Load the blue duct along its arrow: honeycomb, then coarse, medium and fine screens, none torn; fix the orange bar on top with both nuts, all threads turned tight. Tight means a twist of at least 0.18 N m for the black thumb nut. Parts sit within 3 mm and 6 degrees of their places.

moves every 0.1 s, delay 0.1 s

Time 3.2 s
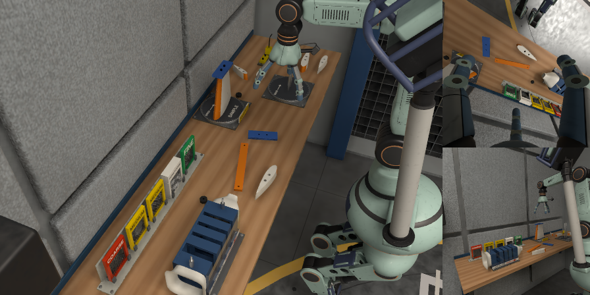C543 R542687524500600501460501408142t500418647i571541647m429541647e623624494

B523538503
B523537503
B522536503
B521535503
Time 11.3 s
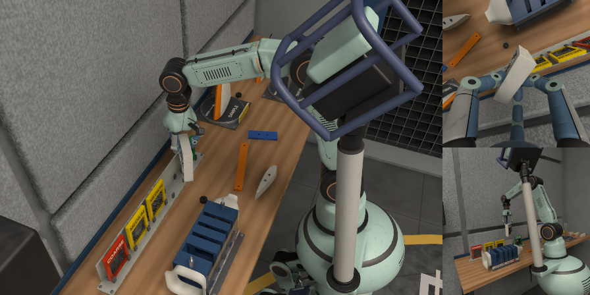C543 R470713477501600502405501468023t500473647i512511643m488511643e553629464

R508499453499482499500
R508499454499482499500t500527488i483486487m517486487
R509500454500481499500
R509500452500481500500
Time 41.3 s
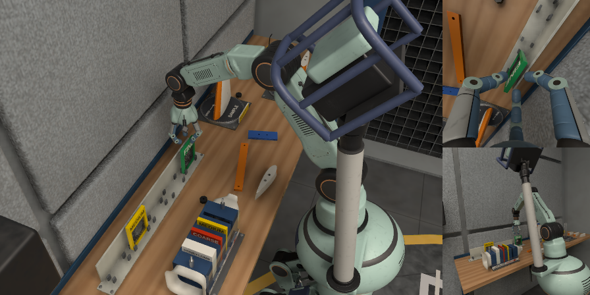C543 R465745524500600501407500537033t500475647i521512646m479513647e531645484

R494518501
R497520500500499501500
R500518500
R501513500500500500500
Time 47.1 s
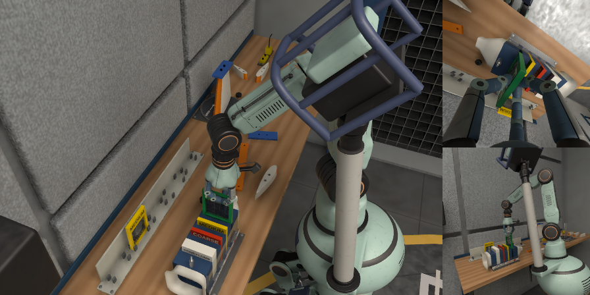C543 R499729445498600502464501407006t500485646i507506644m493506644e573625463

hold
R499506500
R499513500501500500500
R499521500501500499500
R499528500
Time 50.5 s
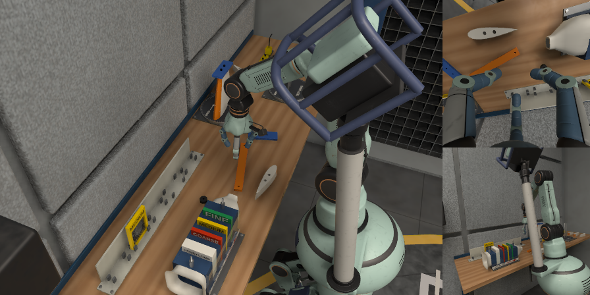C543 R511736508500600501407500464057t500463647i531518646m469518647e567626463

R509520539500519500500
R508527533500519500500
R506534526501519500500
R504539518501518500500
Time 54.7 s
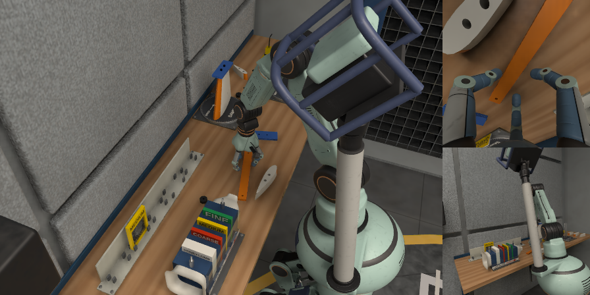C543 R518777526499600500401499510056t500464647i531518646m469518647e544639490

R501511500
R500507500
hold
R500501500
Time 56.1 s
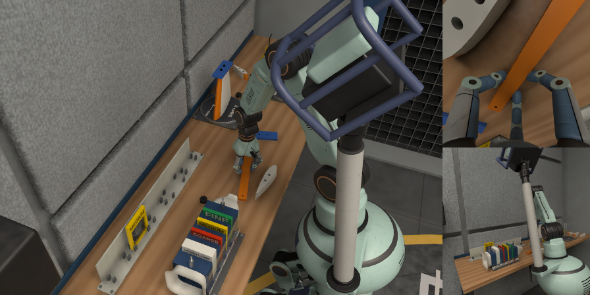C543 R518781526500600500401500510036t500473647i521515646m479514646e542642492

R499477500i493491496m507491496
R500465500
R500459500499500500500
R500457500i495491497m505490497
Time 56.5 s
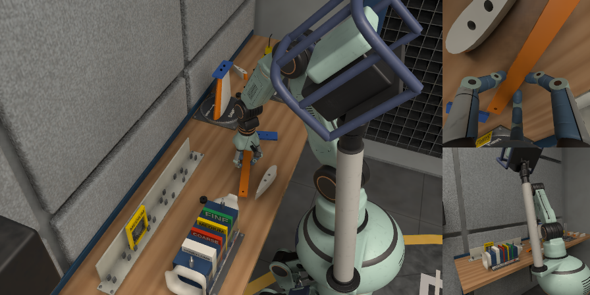C543 R518769526500600501401500510034t500473647i520514645m481514645e549635484

R499455498500501500500
R497452495500502500500
R495451487500503499500
R492456477499504499500i496490497m504490497
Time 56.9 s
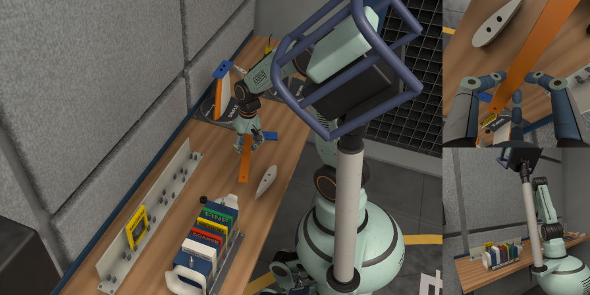C543 R518749524500600501401500512034t500472647i520513645m480513645e559628472

R487465467499504499500
R484476458500504499500
R482487452500504499500
R482495450499503499500i497491497m503490497
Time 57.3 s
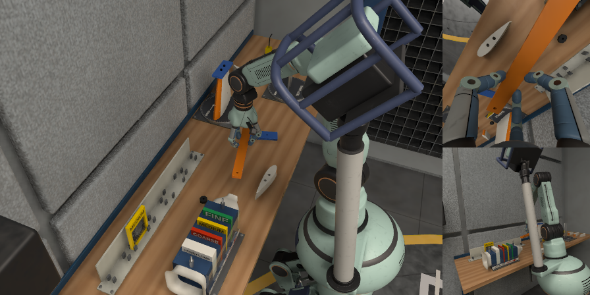C543 R513735508501600502402501519035t500472647i520513645m480513645e569625462

R481499449499503500500
R482501449499503500500
R482501448499503500500i491494495m509494496
R482501449499503500500
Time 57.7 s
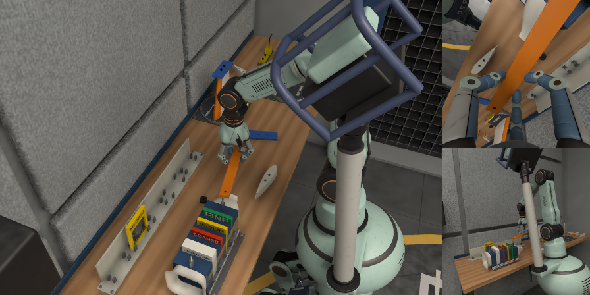C543 R505735487502600502403502523035t500471647i520512645m480512645e572625461

R481501448498503500500
R481501448498503499500
R481501449499503499500
R481501448499503500500
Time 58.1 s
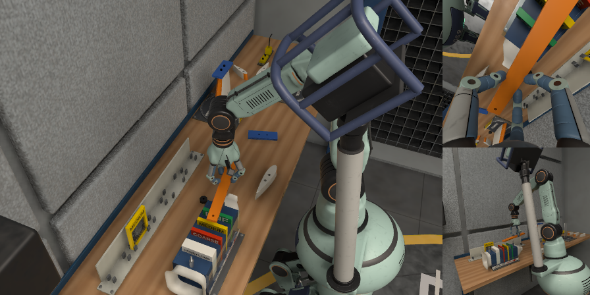C543 R498734464503600502404502528033t500472647i518513644m482514645e567626462

R482501448499503500500i494493497m506492496
R482501449499503500500
R482502450499503500500
R483502453
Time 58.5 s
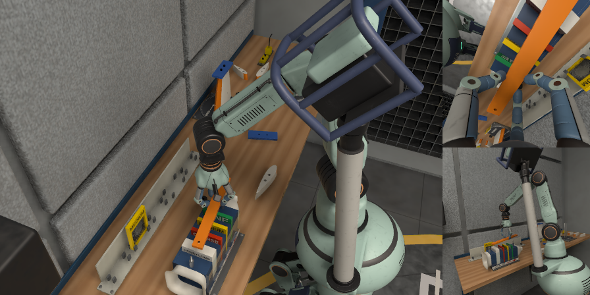C543 R490734443503600502406502533032t500472647i517513644m482514644e558627460

R487505463499502499500
R493510478
R496511490498501500500i495492497m505491497
hold
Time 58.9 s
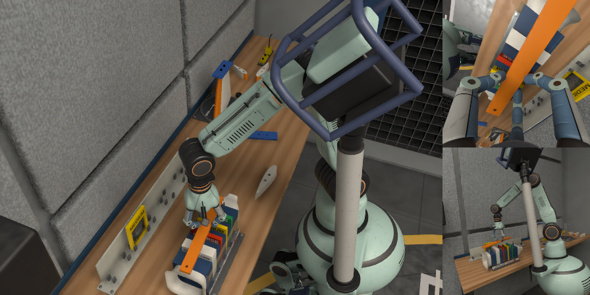C543 R486737429504600502406503535032t500472647i517513644m482514644e551630456

R500501499
hold
R500500500
R500499500
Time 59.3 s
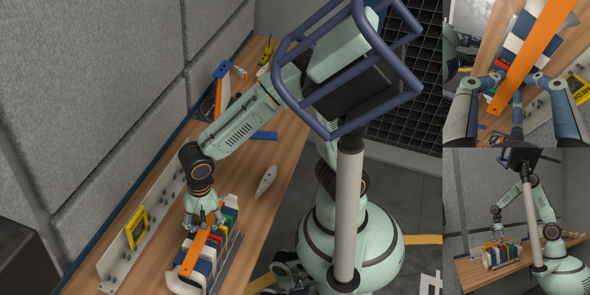C543 R486738429504600501406504535032t500472647i517513644m482513644e551630456

R500496500
R500495500
hold
hold
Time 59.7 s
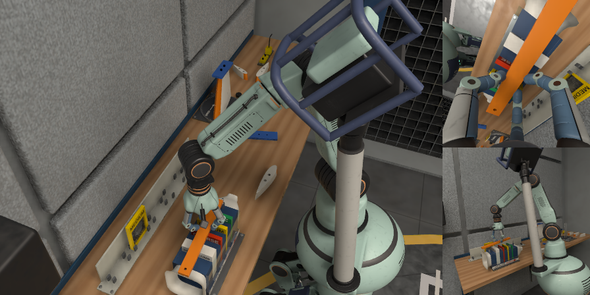C543 R486737429504600501406504535032t500472647i517513644m482513644e551630456

hold
R500500501499501501500i496491497m504490497
R500502502497501501500
R500503503496501502500
R500504504496501502500
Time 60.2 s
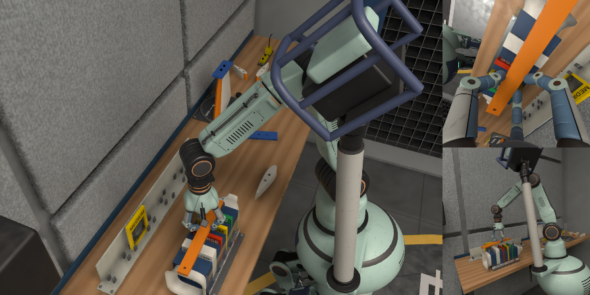C543 R486738429503600498407504536032t500472647i518513644m482513644e552629457

R500504503496501502500
R501504503496502501500
R501504502497501501500
R500504501
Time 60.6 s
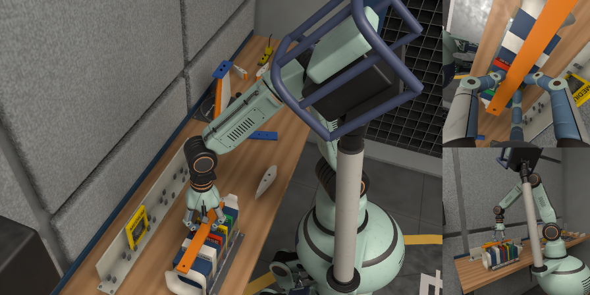C543 R486739430501600492408504538032t500472647i518513644m482513644e553629458

R500504501
R500504500
R500503500
R500502500
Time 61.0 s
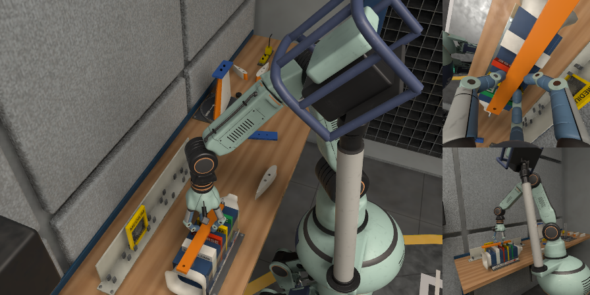C543 R486741431500600492407503538032t500472647i517513644m481513644e552629458

hold
hold
hold
R500496500
R500492500i497492498
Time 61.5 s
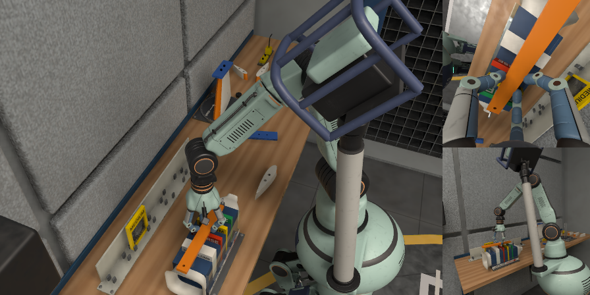C543 R486742431500600492407504538032t500472647i517513644m481513644e553629458

R500491500
R500492500
R500495500
hold
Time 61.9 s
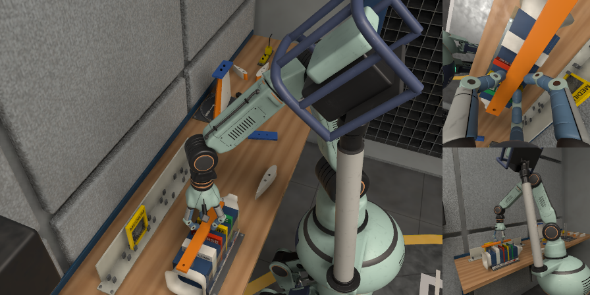C543 R486738431500600492407503538032t500472647i518513645m481513644e554629458

hold
hold
R501501501499500500500
R501502503
R501503503
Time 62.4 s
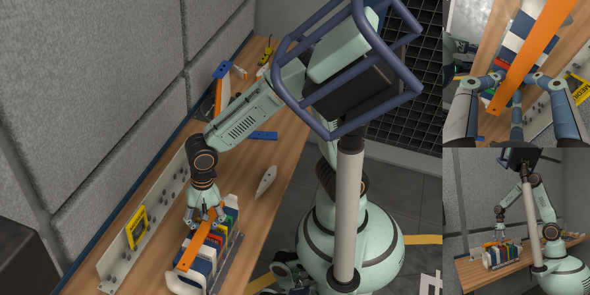C543 R486738431500600491407504538032t500472647i518513645m481513644e554629458

R502504502499499501500
R501504501
R500504501500500500500t500514495i498491497m503490497
R500504500
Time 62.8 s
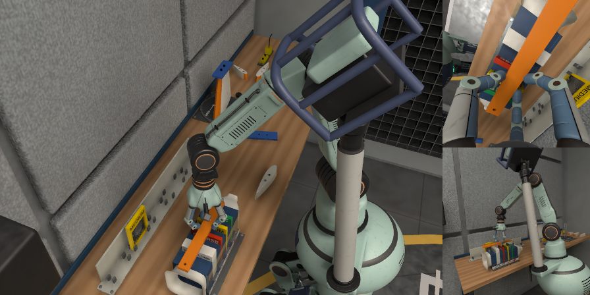C543 R487740432500600490407503537032t500472647i518513645m481513644e554629459

R500504500
hold
hold
hold
hold
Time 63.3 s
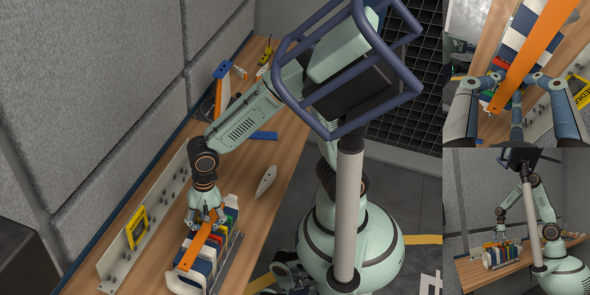C543 R487742432500600490407503537032t500472647i518512644m481512644e553629458

R501500500
R501500500500499500500
Rt500513495i494494497m508494496
hold
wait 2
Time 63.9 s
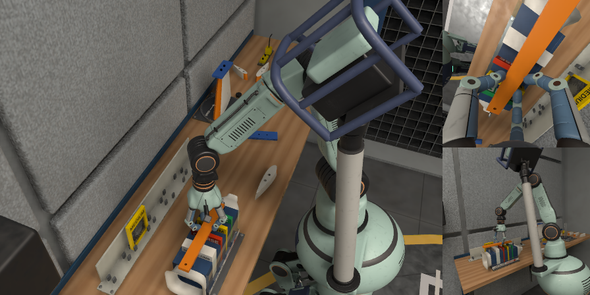C543 R487742432500600490407503536032t500472647i517513644m482514644e553629458

R500500501500501500500
hold
hold
Rm506492497
hold
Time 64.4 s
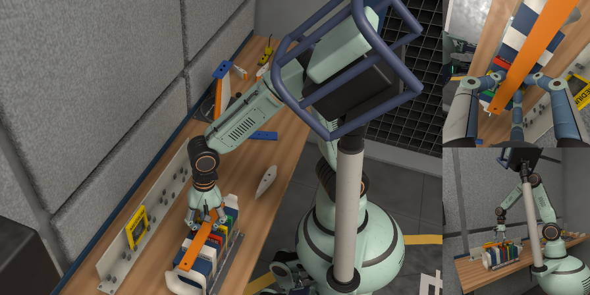C543 R487742432500600490407503537032t500472647i517513644m482514644e553629458

hold
hold
R500499501
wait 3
R500494501
R501488503m506491497
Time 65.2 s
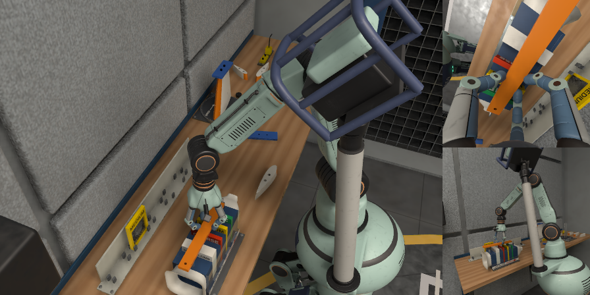C543 R487741432500600491407503537032t500472647i517513644m482514644e554629459

R504490509
R506496514
R506499515
R505500513
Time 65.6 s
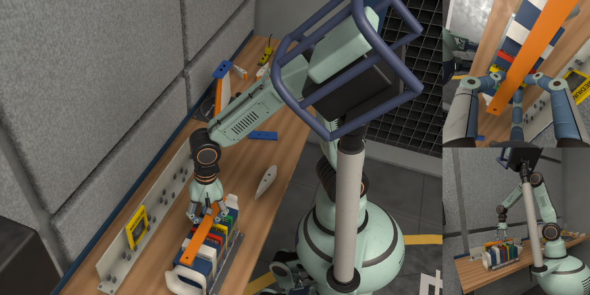C543 R488738437500600490407503537032t500472647i517513644m482513645e558627460

R503499507
hold
hold
R500500500
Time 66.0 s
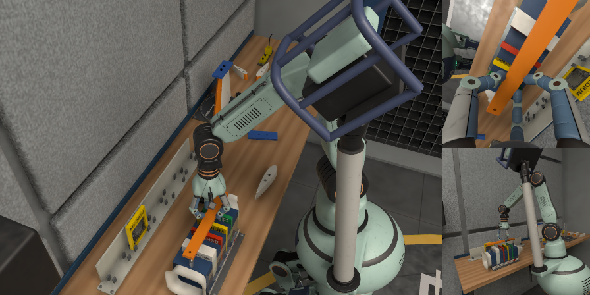C543 R489738439500600491407503537032t500472647i517513644m482513645e559627461

hold
R501502500
R501504500501501500500t500512496i494492496m506491496
R501504500
R501504500
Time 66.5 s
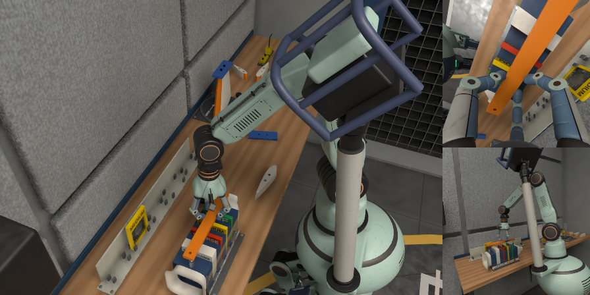C543 R490740439500600492407503538032t500472647i517513644m482513644e558627460

R501504500500500499500
R500504500
R499504500
R500504500
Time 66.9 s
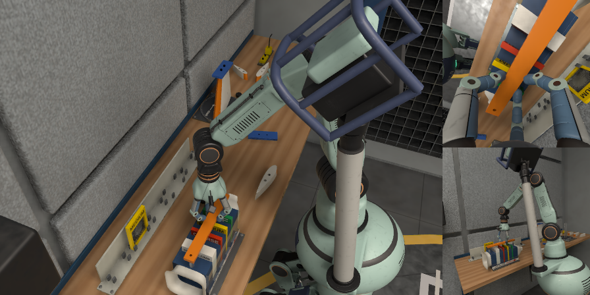C543 R490741439501600492407504538032t500472647i517513644m482513644e557628460

hold
hold
Rt500513495i496494498m506493497
hold
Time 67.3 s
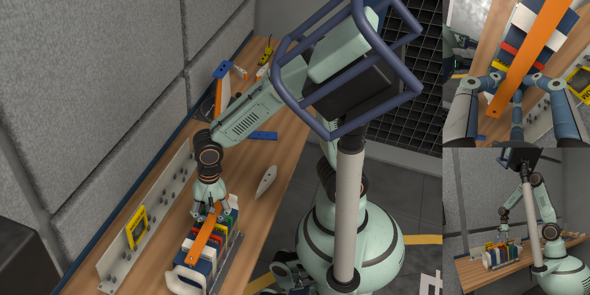C543 R490742439501600492407504538030t500472647i515512643m482513644e557628460

hold
R499500500
hold
hold
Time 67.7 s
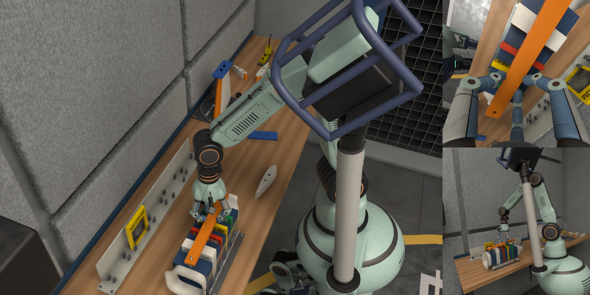C543 R490742439501600492407504538030t500472647i515513644m482514645e556628460

hold
R500500500
R500501501
R500503501
R500503500
R500502500t500512496m507491496
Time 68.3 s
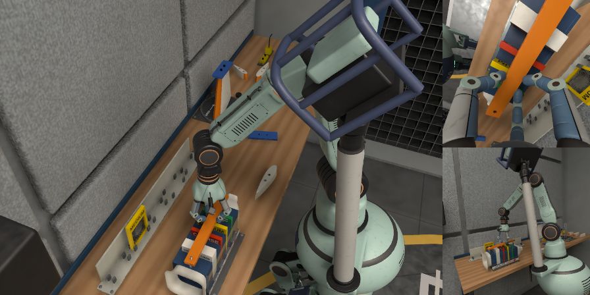C543 R490743440501600492407504538030t500472647i515513644m482514645e556628460

hold
hold
hold
R500501500
R500502500
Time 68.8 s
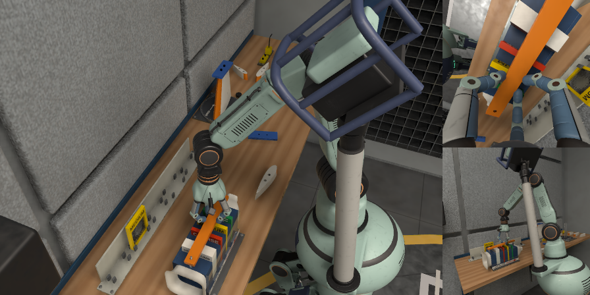C543 R490744440501600492407504538030t500472647i515512644m482514645e556628460

R500503500
R500504500
R500504500
R500504500
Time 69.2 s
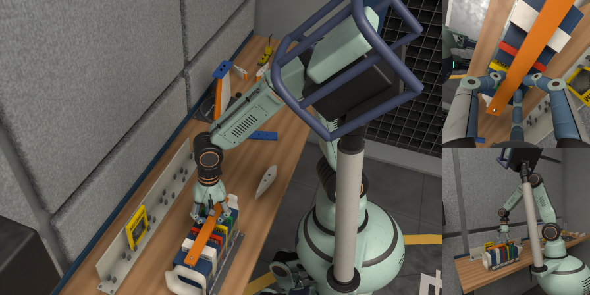C543 R490745439501600491407504538030t500472647i515512643m483514645e555629460

R500503500
hold
hold
Rt500506498i499497499m503495498
R500500500t500499500i499500500m501500500
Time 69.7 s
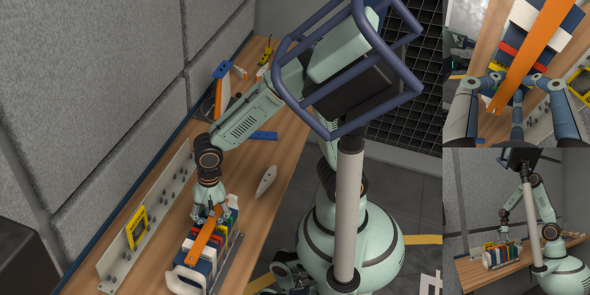C543 R490746439501600491407504538030t500472647i514512643m483513645e554629460

R500499500t500498500i502501500m498501500
R500497500t500496500i504502501m496502500
R500490500t500496500i509504502m492503501
R500482501500498500500t500497499i510503502m492502501
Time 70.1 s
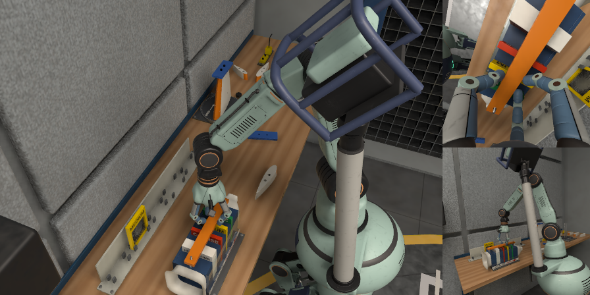C543 R490745439501600492407504538034t500468647i516513643m481515645e555629460

R499479505500492501500t500500499i509502502m493501501
R498480511501485501500i506501502
R498488520501482501500t500501500m497500501
R496495528501481501500
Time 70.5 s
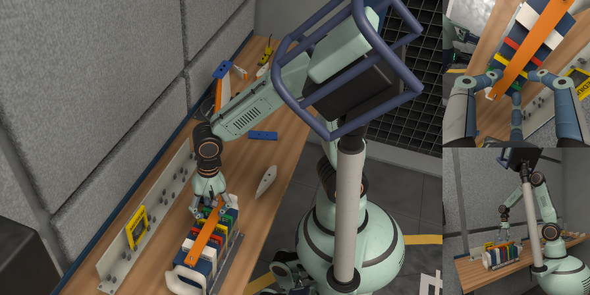C543 R489736443501600492403502523048t500467646i527516646m473516646e560627461

R495499533501481501500i501500500
R495500533501482500500i501500500
R496500533501482501500
R496500533502482501500
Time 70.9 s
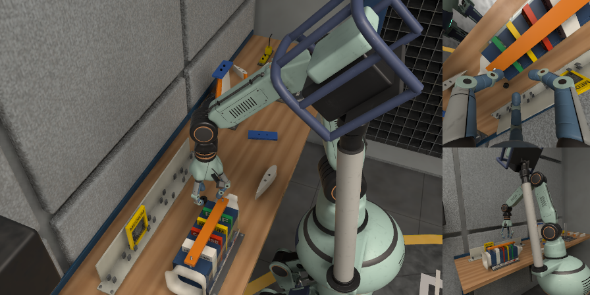C543 R487736457502600493400501495049t500467646i528516646m471516647e559627462

R496502532502481501500
R495504530501481501500
R496506528501482501500
R497508525502482501500
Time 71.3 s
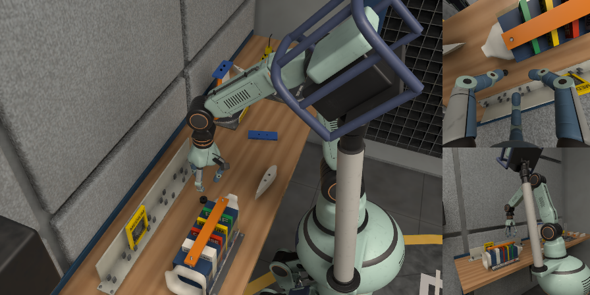C543 R485737471502600495406500467050t500467646i528516646m471516647e555629464

R497511522502481501500
R497513520501481501500
R498515518501482501500
R498519516501481502500
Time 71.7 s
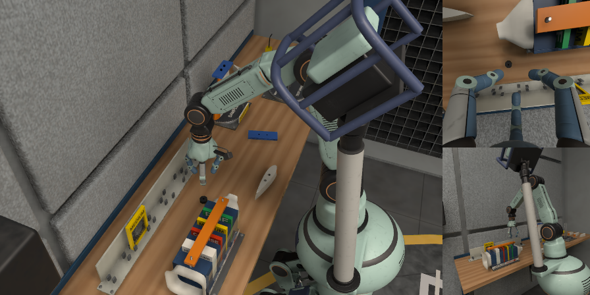C543 R483742480502600497418499442050t500467646i528516646m471516647e551630466

R499521512501481501500
R499523510502482501500
R499525508502482501500
R500528505501482501500
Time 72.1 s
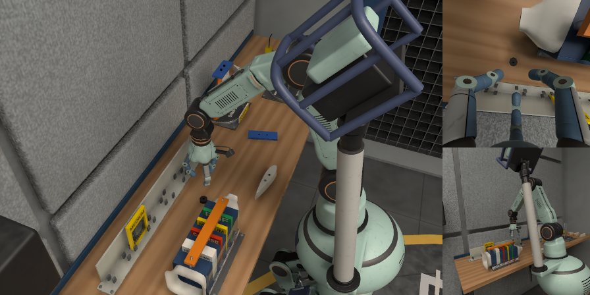C543 R483751486501600499438500421050t500467646i528516646m471516647e544633469

R500530503501484501500
R500531502501487501500
R500526501500493501500
R500520500
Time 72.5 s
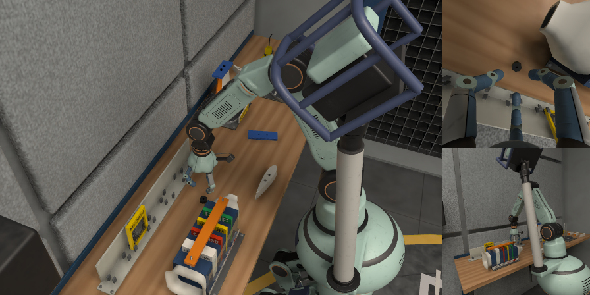C543 R482764487500600500457500410050t500467646i528516646m471516647e537638472

R500510500
hold
hold
R499509499501500500500t500503500i497498500m503498500
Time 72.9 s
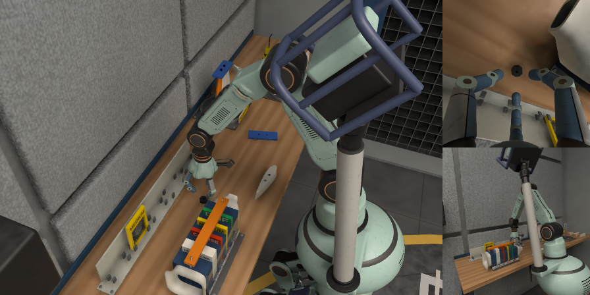C543 R482768487500600499457499410050t500467646i528516646m471516647e535639472

R498519498t500503499i496498499m505498499
R498523499t500503500i498499500m502499500
R499522500t500504500i496497499m505497499
R500518500t500499500i501500500m499500500
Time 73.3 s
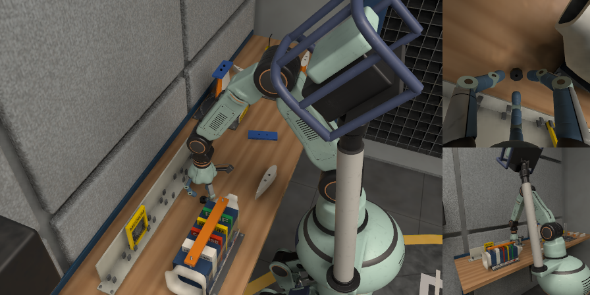C543 R482775486500600500458500409043t500470646i525515646m475515646e530642473

R500514499t500499500i501500500m499500500
R500508499i501501501
R500502500
hold
